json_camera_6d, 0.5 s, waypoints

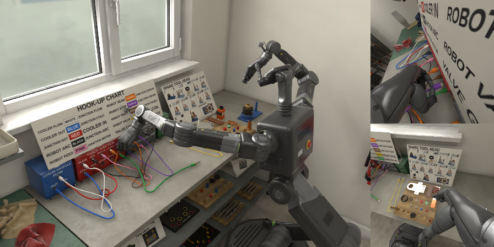R 394 -258 1868, -17 97 -16, -71 -1 71, 96, tips 15 -12 123, 21 106 124, 4 106 125, -13 107 122, -28 104 102. L -315 138 1629, -18 81 56, 58 -37 72, 0, tips 16 -38 107, 19 -54 109, 7 -45 63, -10 -43 56, -22 -42 51. Base. Camera 974, 2 -88 -47
{"right": {"position": [0.394, -0.258, 1.868], "rotation": [-0.686, -0.228, -0.691, -0.708, -0.008, 0.706], "gripper": 0.096, "thumb": [0.015, -0.012, 0.123], "index": [0.021, 0.106, 0.124], "middle": [0.004, 0.106, 0.125], "ring": [-0.013, 0.107, 0.122], "little": [-0.028, 0.104, 0.102]}, "left": {"position": [-0.315, 0.138, 1.629], "rotation": [-0.790, -0.462, 0.403, 0.585, -0.371, 0.722], "gripper": 0.000, "thumb": [0.016, -0.038, 0.107], "index": [0.019, -0.054, 0.109], "middle": [0.007, -0.045, 0.063], "ring": [-0.010, -0.043, 0.056], "little": [-0.022, -0.042, 0.051]}, "base": [0.000, 0.000, 0.000]}

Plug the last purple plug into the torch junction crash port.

{"right": {"position": [0.391, -0.258, 1.870], "rotation": [-0.688, -0.228, -0.689, -0.707, -0.005, 0.707], "gripper": 0.096, "thumb": [0.015, -0.012, 0.123], "index": [0.021, 0.106, 0.124], "middle": [0.004, 0.106, 0.125], "ring": [-0.013, 0.107, 0.122], "little": [-0.028, 0.104, 0.102]}, "left": {"position": [-0.321, 0.135, 1.635], "rotation": [-0.789, -0.470, 0.396, 0.585, -0.375, 0.720], "gripper": 0.000, "thumb": [0.022, -0.065, 0.087], "index": [0.026, -0.028, 0.086], "middle": [0.007, -0.045, 0.063], "ring": [-0.011, -0.043, 0.055], "little": [-0.021, -0.042, 0.051]}, "base": [0.000, 0.000, -0.001]}
